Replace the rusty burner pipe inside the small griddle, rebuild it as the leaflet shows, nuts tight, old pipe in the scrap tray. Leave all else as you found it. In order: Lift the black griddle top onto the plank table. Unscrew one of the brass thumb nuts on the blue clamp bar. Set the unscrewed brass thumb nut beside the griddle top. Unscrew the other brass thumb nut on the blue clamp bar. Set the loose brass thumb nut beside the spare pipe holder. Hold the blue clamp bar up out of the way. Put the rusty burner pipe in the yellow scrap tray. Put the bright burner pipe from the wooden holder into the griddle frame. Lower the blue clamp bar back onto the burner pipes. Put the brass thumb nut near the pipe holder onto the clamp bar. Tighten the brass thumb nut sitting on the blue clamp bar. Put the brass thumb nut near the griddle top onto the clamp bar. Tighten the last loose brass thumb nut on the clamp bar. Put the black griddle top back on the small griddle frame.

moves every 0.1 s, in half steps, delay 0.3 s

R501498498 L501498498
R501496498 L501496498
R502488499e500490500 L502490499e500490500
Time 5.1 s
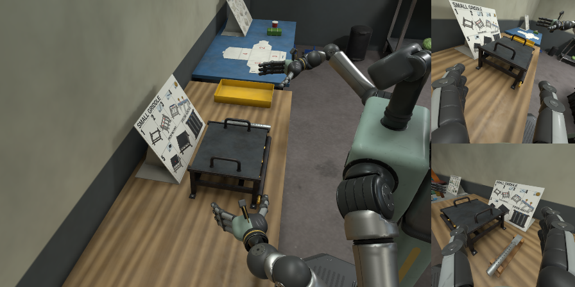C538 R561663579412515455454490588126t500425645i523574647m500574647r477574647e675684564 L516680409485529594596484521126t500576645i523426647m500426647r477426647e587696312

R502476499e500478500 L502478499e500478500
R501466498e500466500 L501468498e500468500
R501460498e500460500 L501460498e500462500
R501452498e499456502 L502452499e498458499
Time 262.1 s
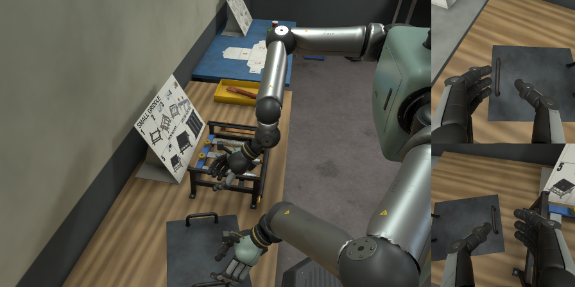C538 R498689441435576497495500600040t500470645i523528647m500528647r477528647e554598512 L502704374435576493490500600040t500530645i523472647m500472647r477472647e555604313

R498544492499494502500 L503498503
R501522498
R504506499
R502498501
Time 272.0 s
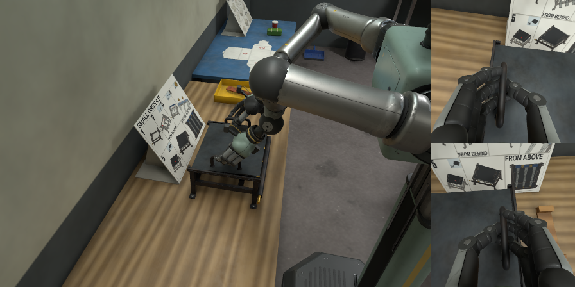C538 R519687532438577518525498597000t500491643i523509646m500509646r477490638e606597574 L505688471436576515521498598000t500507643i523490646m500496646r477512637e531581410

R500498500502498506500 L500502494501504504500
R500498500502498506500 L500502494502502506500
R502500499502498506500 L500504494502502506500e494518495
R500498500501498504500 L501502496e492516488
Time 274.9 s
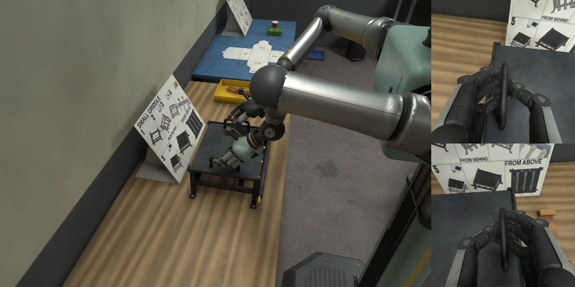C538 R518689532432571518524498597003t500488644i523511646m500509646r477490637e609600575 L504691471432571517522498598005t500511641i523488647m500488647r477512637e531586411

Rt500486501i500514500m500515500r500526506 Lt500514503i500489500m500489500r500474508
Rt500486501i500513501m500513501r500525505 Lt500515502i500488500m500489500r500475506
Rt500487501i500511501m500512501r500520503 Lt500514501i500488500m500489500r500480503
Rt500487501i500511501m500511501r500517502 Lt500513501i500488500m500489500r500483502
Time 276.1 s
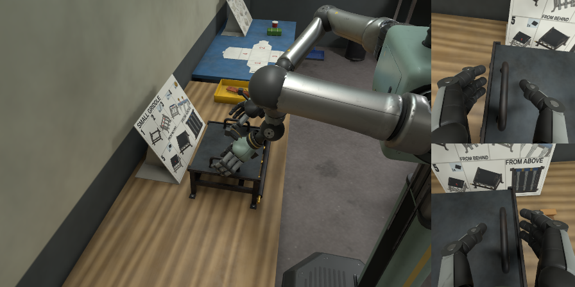C538 R518689532433572518524498597059t500461645i523538647m500537647r477537647e609600575 L504691471432572517522498598059t500539645i523461647m500462646r477460647e531586411

R501496498
L501496498
R501496498
hold
R501496498
R503494497 L503494497
R509482495 L510482497
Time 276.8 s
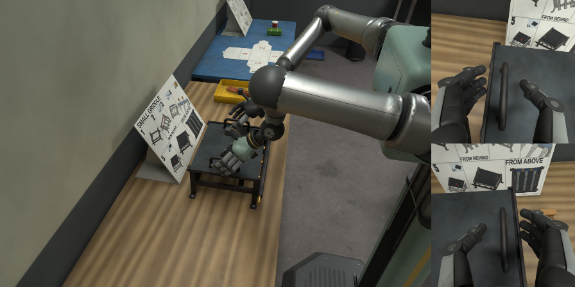C538 R518689532433572518524498597059t500461645i523538647m500538647r477538647e609600575 L504690471432572517522498598060t500539645i523462647m500462646r477462647e531585411

R517466495 L517466495
R526446495 L526446490
R532432497499500498500 L531428485498500499500
R532422503498500494500 L528418481496500495500
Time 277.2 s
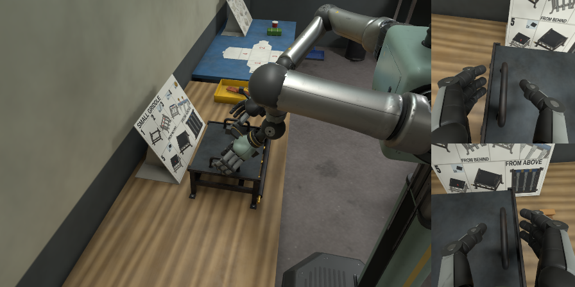C538 R520685532433572518524498597059t500461645i523538647m500538647r477538647e611598575 L506687471432572517522497598060t500539645i523462647m500462646r477462647e531583410

R531416512497500490500 L520412477495500491500e509420468
R528416517497500488500 L514412477495502491500e520406467
R524422518497500490500 L510418478495502491500e518420461
R518440513498500492500 L510436483495500491500e513446465
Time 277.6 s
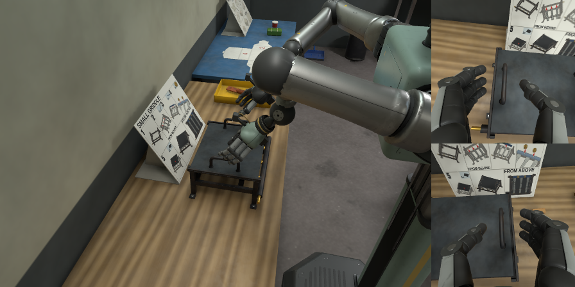C538 R526672532434574517523499597059t500461645i523538647m500538647r477538647e616594577 L511673468434574516522498597060t500539645i523462647m500462646r477462647e531574408

R513456509498500492500 L506452486498500492500e509468472
R507476504 L504476491
L501492496
hold
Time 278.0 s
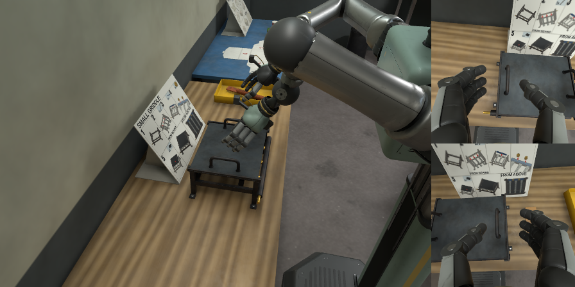C538 R531656536439578514523500597059t500461645i523538647m500538647r477538647e624586579 L513656463440579515523500597060t500539645i523462647m500462646r477462647e535556398

hold
hold
hold
hold
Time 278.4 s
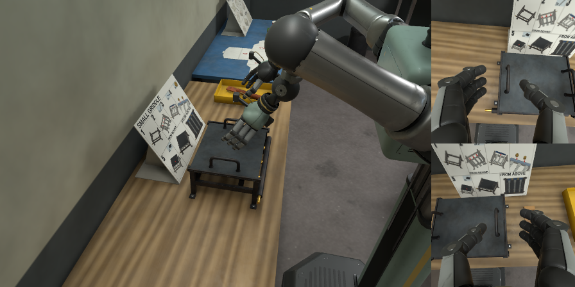C538 R531655536440579514523500597059t500461645i523538647m500538647r477538647e624586579 L513655463440579515523500597060t500539645i523462647m500462646r477462647e536555397

R500496492 L500498494
hold
hold
hold
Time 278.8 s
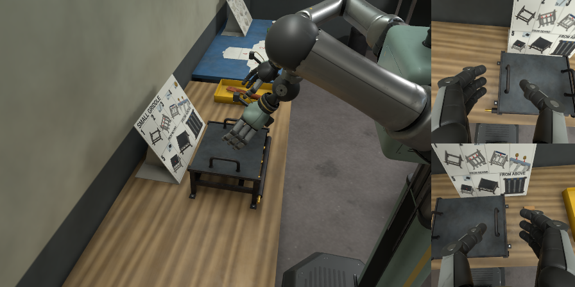C538 R531655536440579514523500597059t500461645i523538647m500538647r477538647e624586579 L513655463440579515523500597060t500539645i523462647m500462646r477462647e536555397

R503498497
hold
hold
hold
hold
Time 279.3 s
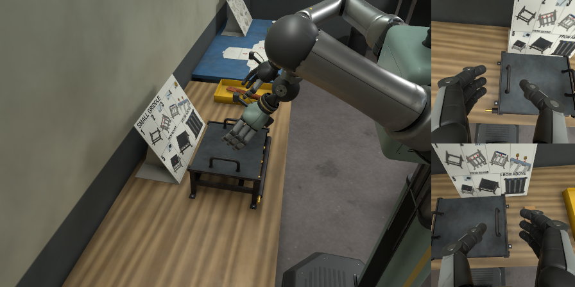C538 R531655536440579514523500597059t500461645i523538647m500538647r477538647e623585578 L513655463440579515523500597060t500539645i523462647m500462646r477462647e535555397

hold
hold
hold
hold
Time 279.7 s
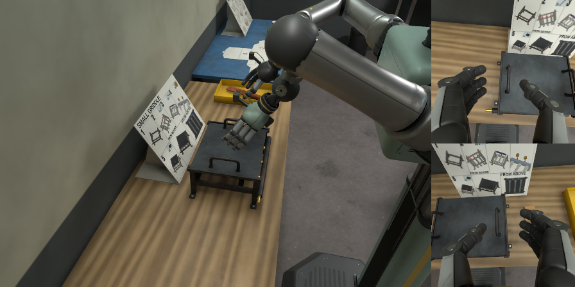C538 R531655536440579514523500597059t500461645i523538647m500538647r477538647e623585578 L513655463440579515523500597060t500539645i523462647m500462646r477462647e535555397

hold
hold
hold
hold
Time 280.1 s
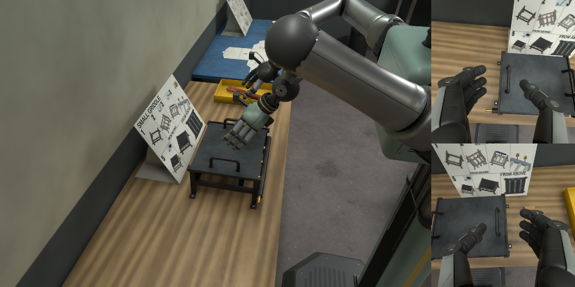C538 R531655536440579514523500597059t500461645i523538647m500538647r477538647e623585578 L513655463440579515523500597060t500539645i523462647m500462646r477462647e535555397

done
